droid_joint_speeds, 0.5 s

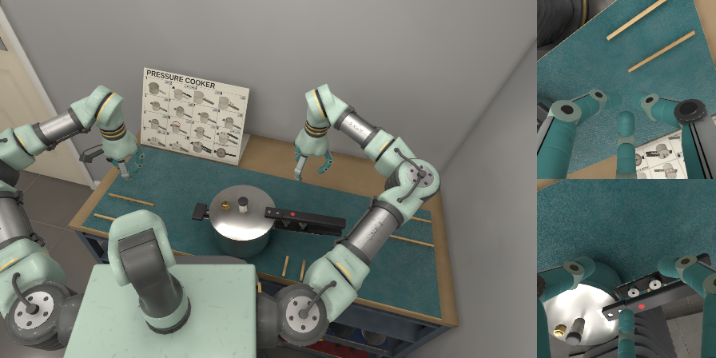R joints 109 50 -95 96 -118 121 -21, 500 -299 256, 0 0 -100, -91 -42 0, 69, tips 0 -43 146, 37 21 146, -37 21 147. L joints 98 42 -82 100 -127 127 87, 498 222 227, 0 0 -100, 30 95 0, 13, tips 0 15 147, 12 -7 146, -13 -8 147. Torso joints 299. Base. Camera -151 -113 976, 64 -7 -76, -3 -100 7

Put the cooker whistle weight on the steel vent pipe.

done
